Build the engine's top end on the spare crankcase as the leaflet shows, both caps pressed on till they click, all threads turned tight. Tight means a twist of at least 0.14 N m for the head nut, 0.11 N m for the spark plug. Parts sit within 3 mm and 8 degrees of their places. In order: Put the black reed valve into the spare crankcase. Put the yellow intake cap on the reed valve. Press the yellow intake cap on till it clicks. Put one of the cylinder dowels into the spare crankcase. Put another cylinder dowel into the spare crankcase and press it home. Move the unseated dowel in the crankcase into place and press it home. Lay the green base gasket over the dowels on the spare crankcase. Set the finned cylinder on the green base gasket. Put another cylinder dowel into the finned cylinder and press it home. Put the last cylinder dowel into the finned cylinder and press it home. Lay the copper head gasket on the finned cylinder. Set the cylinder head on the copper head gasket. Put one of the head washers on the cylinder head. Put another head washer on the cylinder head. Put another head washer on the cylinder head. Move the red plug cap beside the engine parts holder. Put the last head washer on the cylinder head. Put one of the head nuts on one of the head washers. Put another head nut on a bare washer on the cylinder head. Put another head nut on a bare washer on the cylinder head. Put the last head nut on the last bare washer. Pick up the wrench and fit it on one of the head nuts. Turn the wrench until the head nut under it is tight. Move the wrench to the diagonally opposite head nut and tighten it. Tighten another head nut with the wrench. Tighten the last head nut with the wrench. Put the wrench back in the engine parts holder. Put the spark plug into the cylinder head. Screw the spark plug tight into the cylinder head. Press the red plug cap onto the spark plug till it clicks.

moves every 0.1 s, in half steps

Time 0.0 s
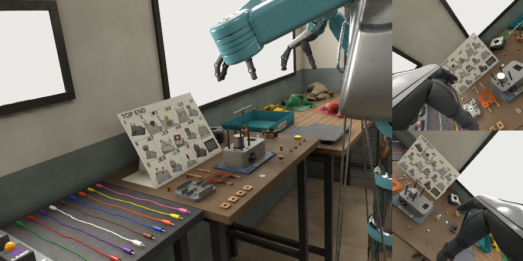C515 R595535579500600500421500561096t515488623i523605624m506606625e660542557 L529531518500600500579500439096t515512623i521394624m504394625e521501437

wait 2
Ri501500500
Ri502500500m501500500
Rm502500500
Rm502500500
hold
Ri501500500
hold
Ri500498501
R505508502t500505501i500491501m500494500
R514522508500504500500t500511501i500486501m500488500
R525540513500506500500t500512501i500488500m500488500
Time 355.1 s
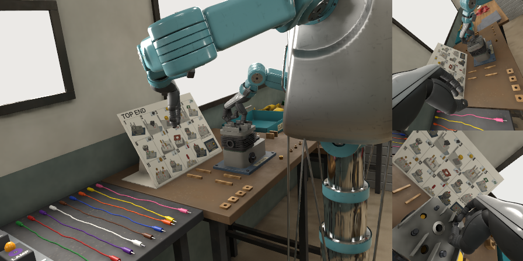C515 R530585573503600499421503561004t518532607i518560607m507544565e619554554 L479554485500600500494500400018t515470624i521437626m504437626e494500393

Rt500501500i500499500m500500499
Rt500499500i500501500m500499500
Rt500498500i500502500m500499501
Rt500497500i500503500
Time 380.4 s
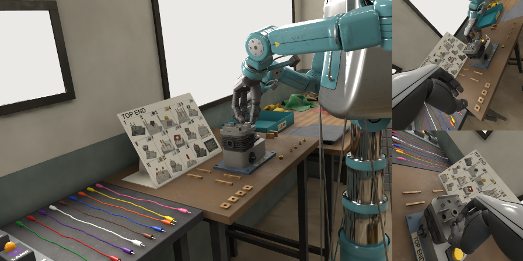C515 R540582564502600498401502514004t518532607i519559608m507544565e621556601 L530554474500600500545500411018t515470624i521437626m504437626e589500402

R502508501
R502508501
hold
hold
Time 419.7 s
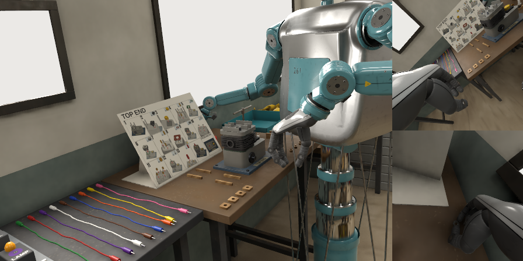C515 R484624648500600500401500488004t517533606i518561607m507544568e577559644 L549575442500600500583500445018t515470624i521437626m504437626e637526409

Ri500498500m500500497
Rt500502499m500500497
Ri501497499
hold
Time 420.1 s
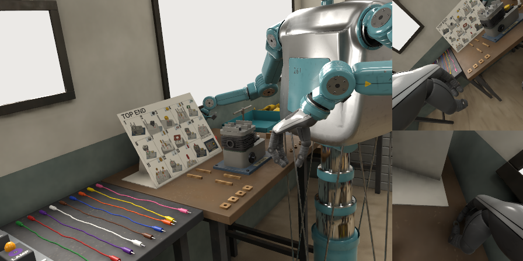C515 R484624648500600501401500488004t517533606i518561607m507544565e577559644 L549575442500600500583500445018t515470624i521437626m504437626e637526409

Rt500501500i500499500m500500501
Rm500500502
Rm500500503
R500500500
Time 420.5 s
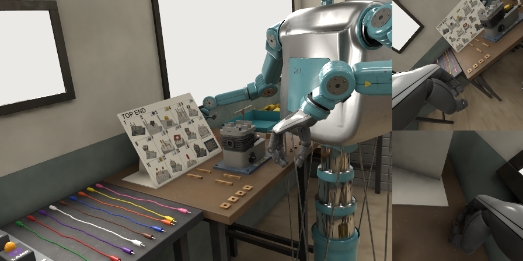C515 R484624648500600501401500488004t517533606i518561607m507544567e577559644 L549575442500600500583500445018t515470624i521437626m504437626e637526409

Re501512487
Ri500498500e500530465
Re497540448
Rt500502499e492540444
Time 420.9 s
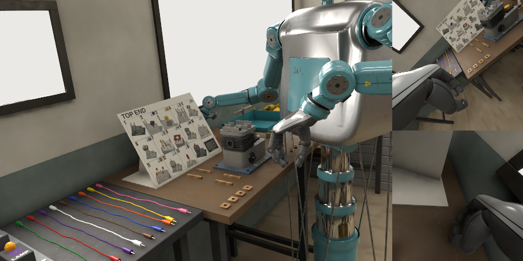C515 R484624648499600500401500488004t517533606i518561608m507544567e576564638 L549575442500600500583500445018t515470624i521437626m504437626e637526409

Re488538442
R500496500
R500490500t501503499
R501480503i501497499
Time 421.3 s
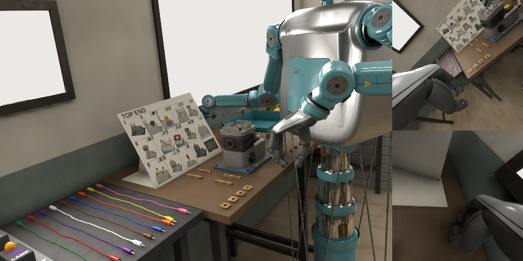C515 R484623648500600500401500488004t517533606i518561608m507544567e575569631 L549575442500600500583500445018t515470624i521437626m504437626e637526409

R502474501
R500458500m500500499
R498438499t500503499
R499416502
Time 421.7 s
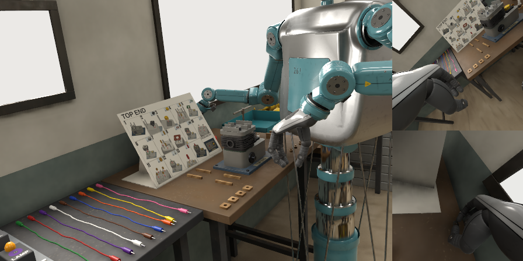C515 R484612648500600501401500488004t518533606i519560608m507544567e576568634 L549575442500600500583500445018t515470624i521437626m504437626e637526409

R500402500
R500392500
R500390500498500499500i500497498
R500390500t500504498i500496498m500500499
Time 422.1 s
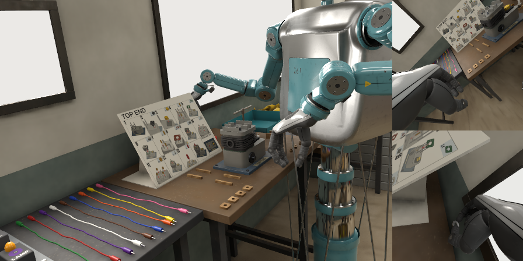C515 R484592648499600501401500488004t518533606i518560608m507544567e575563640 L549575442500600500583500445018t515470624i521437626m504437626e637526409

R500390500
R498390499m500501498
R497388501
R500392500
